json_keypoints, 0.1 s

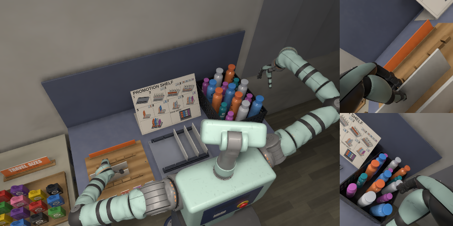R 396 -482 437, -24 7 -97, 97 -8 -24, 81, tips 13 -10 103, 18 89 104, 3 90 105. L 424 400 58, 7 0 -100, -100 -3 -7, 1, tips 13 -32 106, 20 -46 106, 5 -45 107. Base. Camera -278 297 1348, 58 -22 -79, -37 -93 -1
{"right": {"points": [424.5, -490.6, 552.9, 347.6, -477.5, 448.7, 444.9, -485.6, 424.4], "thumb": [12.6, -10.4, 103.3], "index": [17.8, 89.0, 104.3], "middle": [3.4, 89.6, 105.3]}, "left": {"points": [415.3, 399.2, 177.6, 413.6, 399.3, 57.2, 434.6, 400.0, 58.7], "thumb": [12.6, -32.0, 105.6], "index": [20.3, -45.9, 105.9], "middle": [5.2, -45.5, 106.6]}, "base": [0.0, 0.0, 0.000]}

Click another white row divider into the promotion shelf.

{"right": {"points": [424.7, -490.4, 552.7, 347.7, -477.3, 448.6, 445.0, -485.4, 424.3], "thumb": [12.6, -10.3, 103.3]}, "left": {"points": [415.3, 399.3, 177.2, 414.1, 399.4, 56.8, 434.1, 400.1, 58.2], "thumb": [13.2, -38.9, 102.5], "index": [19.2, -43.4, 104.4], "middle": [5.2, -42.6, 104.0]}, "base": [0.0, 0.1, 0.000]}
